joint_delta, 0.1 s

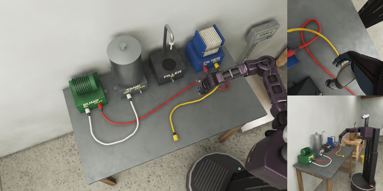R joints 81 61 -104 103 67 -65 -108, 498 -310 144, 71 -29 -64, -59 25 -77, 46, tips 13 10 104, 20 69 105, 5 69 106, -8 33 55, -18 33 50. Torso joints 800. Base. Camera 407 413 1488, 24 -33 -91, -85 -52 -3

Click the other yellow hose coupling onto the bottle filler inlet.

R489472533482557501607501t499500500i500500500m500500500r500500500l500500499
